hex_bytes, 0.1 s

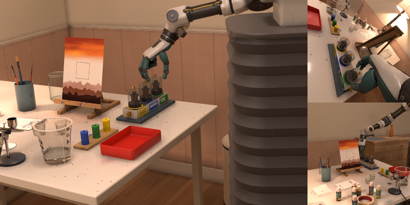R -23 495 1840, 0 100 0, -98 0 -22, 48, tips 16 15 124, 24 78 126, 6 78 125, -10 41 60, -22 40 54. Base. Camera 1338, -2 31 95, 100 6 0

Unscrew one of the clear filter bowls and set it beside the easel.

8007F980A7FB7FD97C7F1800800800800800800800800800800800800803804815800800800
